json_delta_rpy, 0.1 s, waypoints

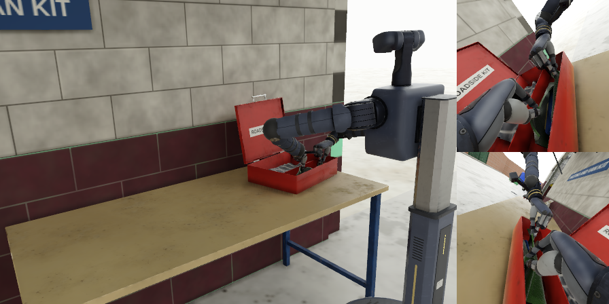R 557 -119 107, -11 38 -92, 8 92 38, 0, tips 15 41 125, 22 55 126, 7 45 63, -10 43 56, -22 42 51. L 561 12 110, 26 -31 -91, -59 70 -41, 0, tips 15 -39 125, 16 -52 126, 7 -45 63, -11 -43 56, -22 -42 51. Base. Camera -775 1375 697, 80 -54 -25, -56 -82 -4

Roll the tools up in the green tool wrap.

{"right": {"position": {"x": -0.3, "y": 0.0, "z": 0.5}, "grip": 0.01, "thumb": {"thumb_x": 1.9, "thumb_y": 18.9, "thumb_z": -7.4}, "index": {"index_x": -2.6, "index_y": -18.9, "index_z": -7.9}, "middle": {"middle_x": 0.0, "middle_y": 0.1, "middle_z": 0.0}, "ring": {"ring_x": 0.0, "ring_y": 0.1, "ring_z": -0.2}, "little": {"little_x": 0.4, "little_y": -0.2, "little_z": 0.3}}, "left": {"position": {"x": -0.2, "y": -0.2, "z": 0.1}, "rotation": {"roll": 0.0, "pitch": 0.0, "yaw": 0.3}, "thumb": {"thumb_x": 1.7, "thumb_y": -21.7, "thumb_z": -8.0}, "index": {"index_x": 3.8, "index_y": 20.1, "index_z": -7.6}, "middle": {"middle_x": 0.0, "middle_y": 0.3, "middle_z": 0.6}, "ring": {"ring_x": 0.7, "ring_y": 0.5, "ring_z": 0.3}, "little": {"little_x": 0.5, "little_y": 0.2, "little_z": 0.2}}}
